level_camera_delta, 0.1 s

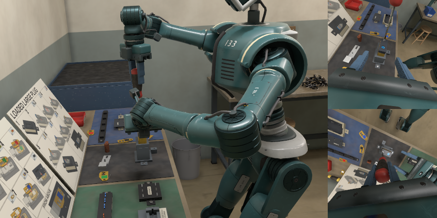R -100 275 1160, 1 100 2, 67 1 -74, 29. L -86 420 1066, -11 57 82, 99 0 13, 76. Base. Camera 554, -1 31 95, 100 4 0

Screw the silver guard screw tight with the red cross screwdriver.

R500511500500514500471 B500500500
